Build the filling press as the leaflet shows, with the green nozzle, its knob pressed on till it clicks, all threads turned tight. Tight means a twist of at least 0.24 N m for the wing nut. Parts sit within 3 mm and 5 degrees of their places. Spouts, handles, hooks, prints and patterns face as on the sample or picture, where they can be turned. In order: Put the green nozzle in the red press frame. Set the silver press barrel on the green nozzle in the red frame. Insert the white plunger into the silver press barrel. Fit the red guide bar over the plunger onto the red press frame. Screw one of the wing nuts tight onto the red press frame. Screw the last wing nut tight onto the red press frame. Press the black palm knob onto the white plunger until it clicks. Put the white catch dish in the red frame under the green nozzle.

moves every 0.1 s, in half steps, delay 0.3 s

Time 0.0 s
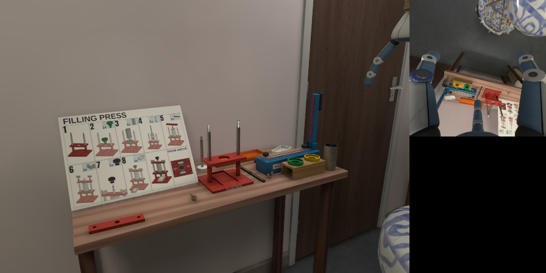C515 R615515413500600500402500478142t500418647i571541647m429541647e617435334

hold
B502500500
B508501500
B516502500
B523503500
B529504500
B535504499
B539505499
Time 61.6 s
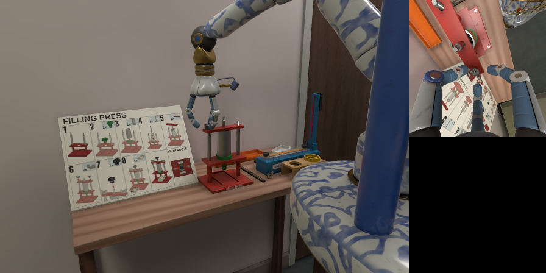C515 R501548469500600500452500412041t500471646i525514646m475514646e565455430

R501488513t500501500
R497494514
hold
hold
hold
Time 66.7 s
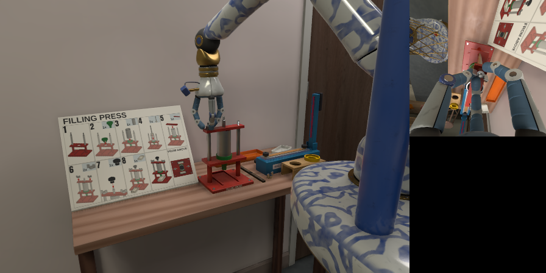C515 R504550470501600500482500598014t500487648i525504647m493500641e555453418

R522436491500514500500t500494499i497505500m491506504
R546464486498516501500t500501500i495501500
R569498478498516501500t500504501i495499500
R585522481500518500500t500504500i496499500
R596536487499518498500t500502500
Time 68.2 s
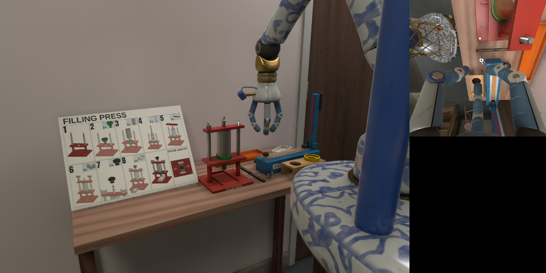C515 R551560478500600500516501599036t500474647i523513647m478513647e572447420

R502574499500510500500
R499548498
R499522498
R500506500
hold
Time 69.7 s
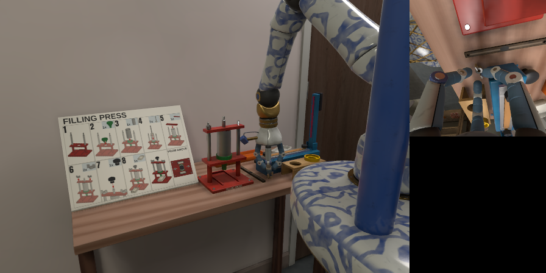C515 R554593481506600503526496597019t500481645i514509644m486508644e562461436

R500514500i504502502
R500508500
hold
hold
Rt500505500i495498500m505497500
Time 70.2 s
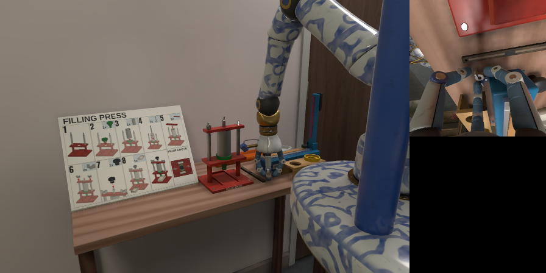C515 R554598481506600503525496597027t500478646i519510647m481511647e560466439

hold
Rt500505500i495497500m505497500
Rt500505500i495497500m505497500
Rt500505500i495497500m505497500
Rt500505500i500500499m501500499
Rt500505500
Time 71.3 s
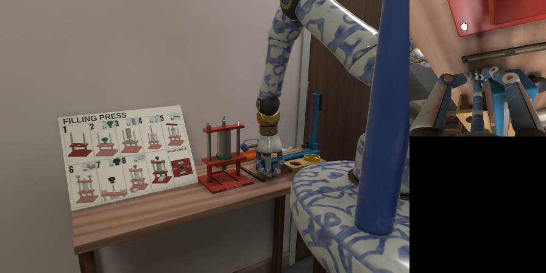C515 R554598481505600503526496597012t500489646i514507647m487507647e560466439

hold
hold
hold
R500496500
R499478498500498500500
R499456498500494500500
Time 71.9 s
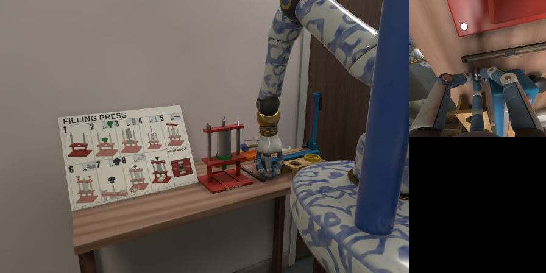C515 R554599481506600503526496597010t500489645i512506646m487506647e560466439

R499432498498480501500i478491487
R500412500498462501500
R500400500498452501500
R498392501498446501500
R492390501498442501500
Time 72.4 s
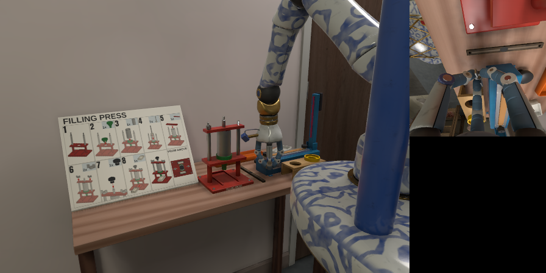C515 R554587481505600503514496599010t500489645i512506646m487506647e563460434

R483392500498440501500
R466396501500434500500
R448406504500428500500
R426428504500428500500
R413448503500430500500
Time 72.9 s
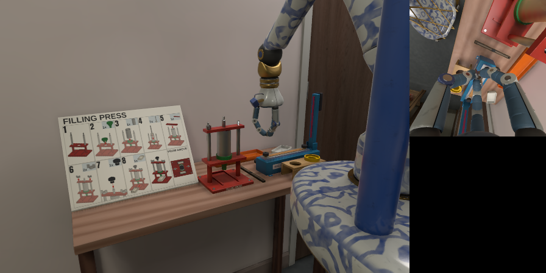C515 R550554481501600505454496589010t500489645i512506646m487506647e577444418

R416472502500444500500i478492487m523490486
R434492503500462500500
R460510503500478500500
R483520500
R496514500501498502500
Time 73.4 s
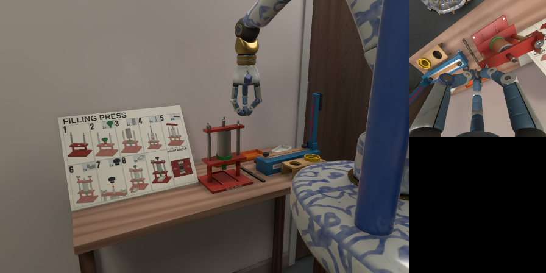C515 R531542481499600506415496553010t500489645i512507646m487506647e575444417

hold
hold
R502502499
R502508499
R502512499m524491486
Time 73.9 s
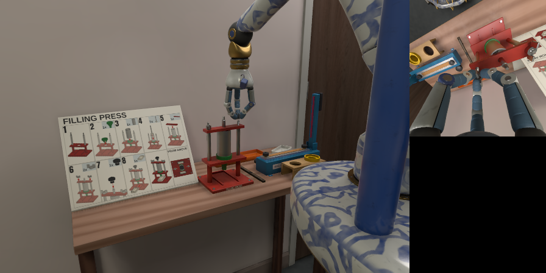C515 R527545482498600506412496547010t500490645i512507646m487506647e573446420

R502514499
R502514499
R500514500500504500500
R500508500500524500500
R497502499500548500500
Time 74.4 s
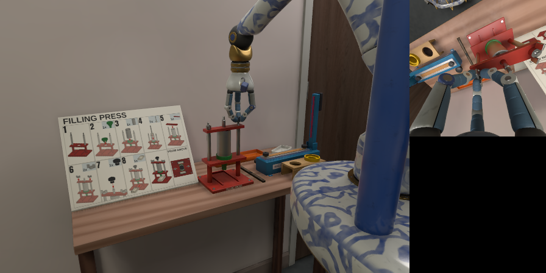C515 R528547482498600506412496547009t500490645i511507646m487506647e572447421

R497502497502576499500
R497502497502598499500
R495502498500608500500
R496502500500610500500
R496502500500610500500
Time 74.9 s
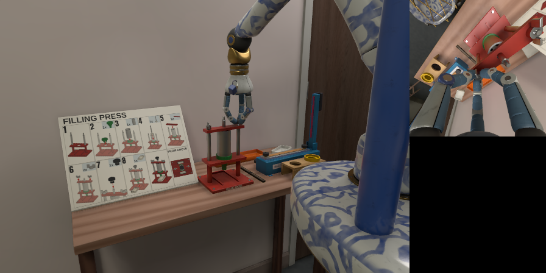C515 R528549481501600507441495581009t500490645i512507646m487507647e570447420

R496502500500610500500
R496502500500610500500
R496502500500606500500e469512493
R498500501500586500500
R497500499500562500500
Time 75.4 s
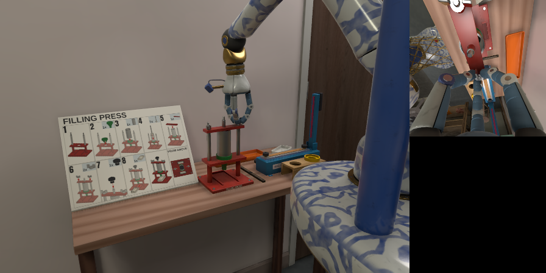C515 R527549481506600502540496591009t500490645i512507646m487507647e562449419

R497502499500534500500t499511494m524490485
hold
R499500498
R499500498500500500500
Rt500508496i483493491m519492490
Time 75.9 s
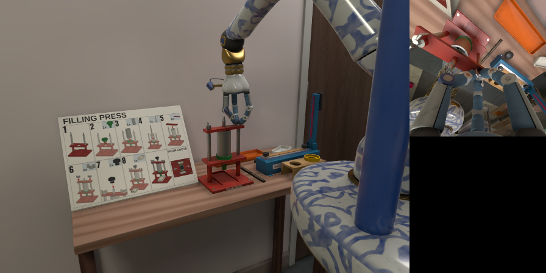C515 R526549482506600499584496553009t500490645i512507646m488508647e557451418

R500500500t500503498i494498497m507497497
R503500501501500502500t500499500i500501500m499500500
R508498503502500504500t500499500i501501500m499501500
R511494506500500506500t500499500i501501500m499501500
R515492509501500508500t500499500i501501500m499502500
R517490515502498506500t500496499i504503500m496505500
R510492530502492504500t500490499i509505500m491508499
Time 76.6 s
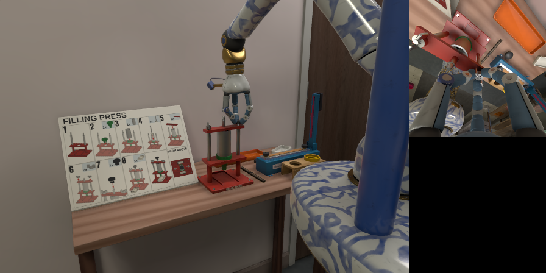C515 R527549482504600499585497553014t500487646i514508647m486507647e559451417

R501496545501484502500t500489497i509505500m490510498
R514500544500482500500t500491498i507504500m492506499
R532500530500482500500t500494498m497501500
R541500505500480500500
R537500485500480500500t500502499m502498500
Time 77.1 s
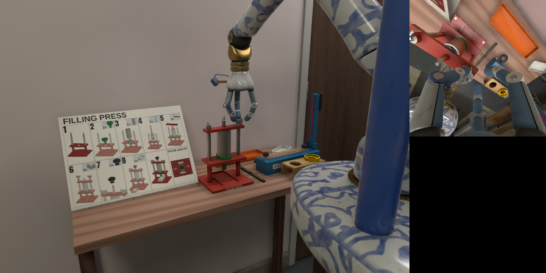C515 R529547488500600500581500558036t500473647i521512647m478514647e560451421

R521500466500480500500t500503500
R502500456500480500500t500504501
R474500463500480500500t500502501
R455500479500480500500t500501502
R450500505500480500500
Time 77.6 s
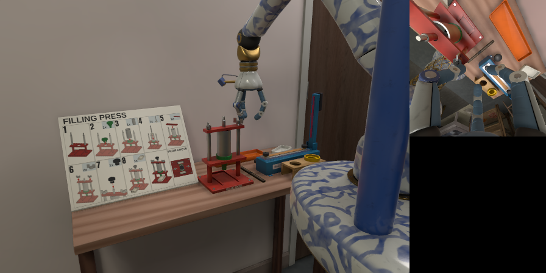C515 R537547487500600500568500573042t500470645i524514647m475514646e565448419

R459500525500480500500
R478502541500480500500t500499501
R500500548500482500500
R522500539500482500500
R539500521500482500500
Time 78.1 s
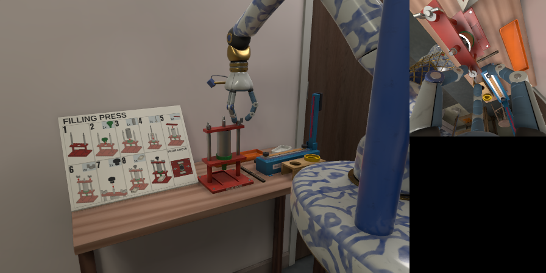C515 R527547486500600500554500584041t500471647i524514647m476514646e562451421

R539500495500480500500t500503499
R530500473500480500500
R509500459500482500500
R488500455500482500500t500499500
R466500469500480500500
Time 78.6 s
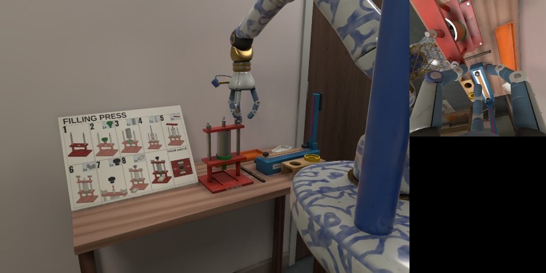C515 R532548493500600500537500593041t500471647i524514647m476514646e564452425

R452500487500480500500t500497500
R451502513500480500500
R462500535500482500500t500498500
R488500544500482500500
R511500543500480500500t500501500
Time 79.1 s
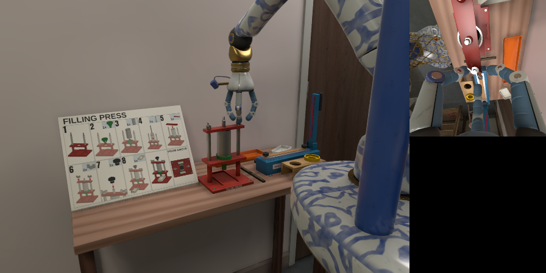C515 R528548484500600500520500598040t500473646i524514647m476514646e564450421

R530500527501480502500
R540500508501482502500
R536500483500482500500t500502500
R524500464500480500500t500501500
R500500457500480500500
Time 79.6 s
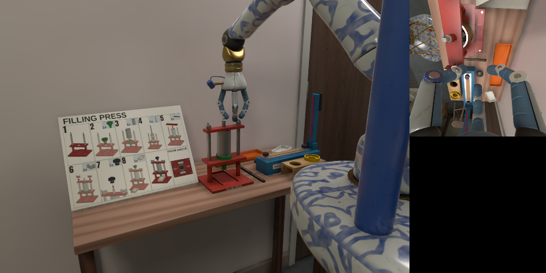C515 R526548494500600500501500600042t500470647i524514647m476514646e563455428

R476500458499480498500t500498501
R457500474499482498500
R448500495500482500500t500498501
R457500522500480500500t500499501
R472502537500480500500
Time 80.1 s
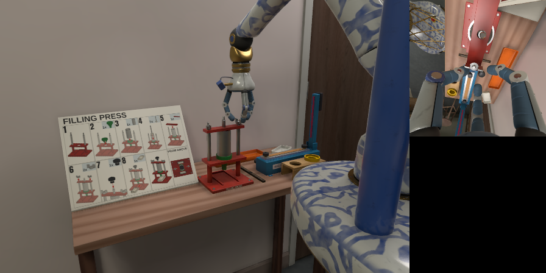C515 R529548486500600500482500598039t500474646i524514647m476514646e567450423

R498502542501482502500t500501499
R521500537501482502500t500502499
R535498518500480500500
R540500497500480500500t500502499
R532500472500482500500
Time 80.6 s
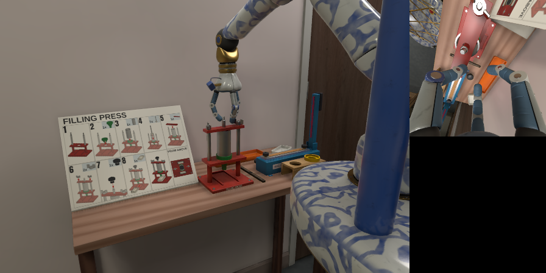C515 R520548491500600500464500593042t500470648i524514647m476514646e562455428

R519500458500482500500
R507500469
Rt500497501
hold
hold
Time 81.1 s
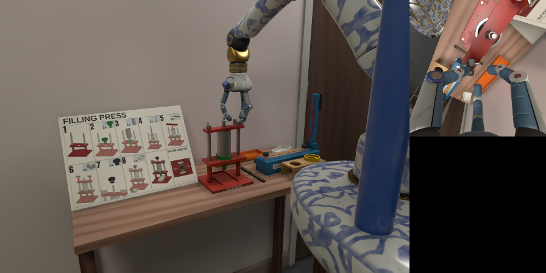C515 R528548488500600501448499585039t500474646i524514647m476514646e568451426

hold
hold
R494490490t500498501
R490480480
R493480477t500499500
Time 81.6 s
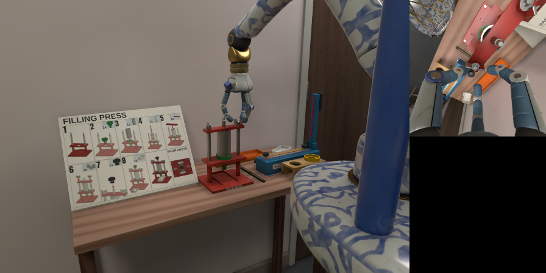C515 R528548487500600500447500585040t500472646i524514647m476514646e568450425

R497488482
R500494489t500501499
hold
Rt500501500
hold
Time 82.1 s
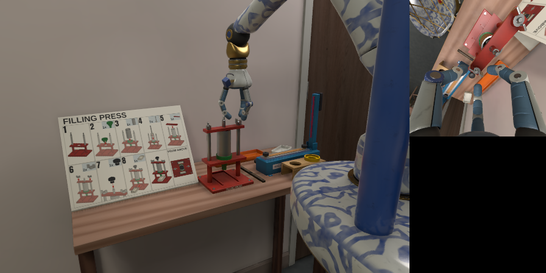C515 R527545482500600501447499585041t500470647i524514647m476514646e569448421

R500500500500492500500t500502500i497498500m502499500
R503502501498458501500t500505500i495497500m504498500
R503506503498428501500t500505500m504498500
R503514501500432500500t500505500i495497500m504497500
R502520499500452500500t500505500i495497500m504497500
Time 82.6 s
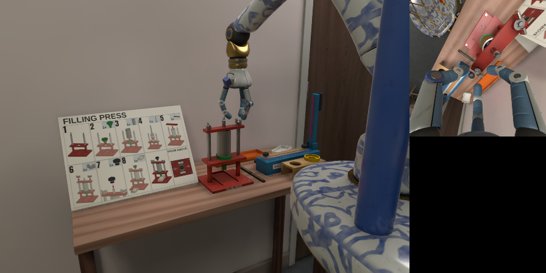C515 R527544482500600500441500581039t500472647i523514647m476514646e569448421

R500520500500476500500t500505500i495497500m504497500
R500516500t500505500i495497500m504498500
R500508500500504500500t500505500i495497500m504498500
R500502500500514500500t500505500i495497500m501500500
R500500500500530500500t500505500i497498500m500501500
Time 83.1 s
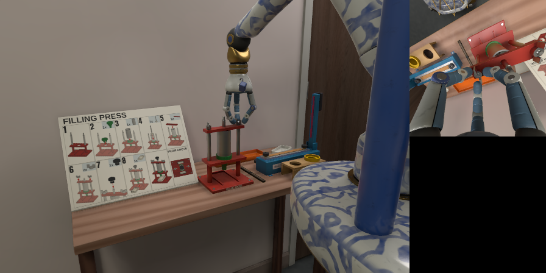C515 R527549482500600500412500547021t500481647i515509647m483510647e571449424

R502500499500546500500t500501499i497499498m502499499
R500502500500568500500t500506496i490495494m509495495
R500502500502588499500t500512493i482490489m517490491
R500500500502596499500t500514493i480489488m517490490
R499498498500596500500t500514493i480489488m516491491
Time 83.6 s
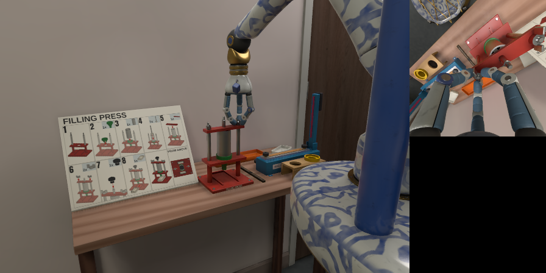C515 R528550482500600500429500570016t500485647i514508647m485509646e570449424

R497498499500596500500i479489487
R496498500500598500500t500514493i478488486
R493498499500598500500m512491492
R492498501502598499500
R489500505502598499500i477489486m512492492
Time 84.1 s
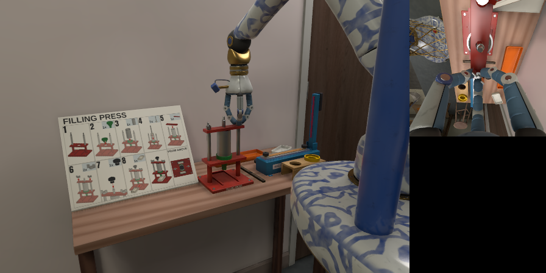C515 R528550482500600500521500598010t500486646i513507647m491506644e565449421

R489500509503596501500
R489500511503578501500
R488500513501556502500
R490500517501532502500
R490500517501514502500
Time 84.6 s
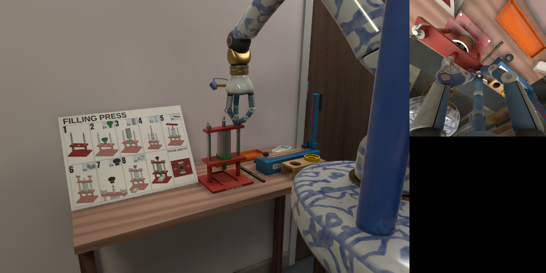C515 R528550481501600500585499553009t500487646i518504647m496504641e561450418

hold
hold
R490500519501484502500t500509494i476490487m504495496
R492500516501464502500t500498498i488497494m493501502
R493500514499454503500t500485501i503506498m482508505
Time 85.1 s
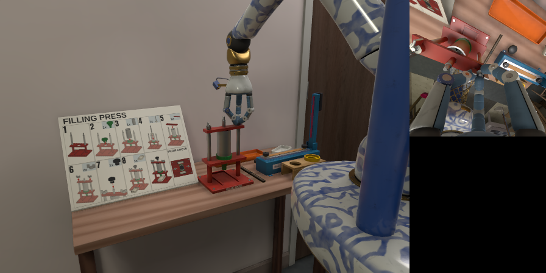C515 R528550480501600500593499536009t500489645i520503647m498505641e559450417

R494500511499448503500t500481502i509509499m479511505
R492498507501454502500t500480503i510511501m481511505
R495492504501468502500t500485502i507508501m490506502
R501474502500484500500t500496501i502504501m496502501
R503458501t500502500i500501500
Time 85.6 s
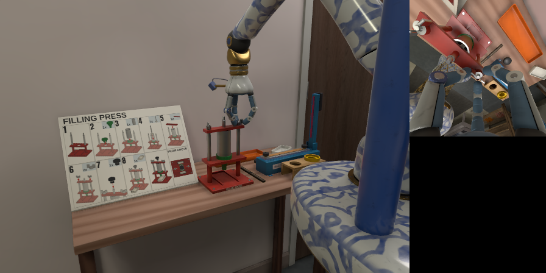C515 R527550482500600500573500568033t500475646i522510646m480512645e561450419

R499456507497498499500
R499462518496496500500
R498490538495496498500
R496522554495496498500
R499550567495494498500
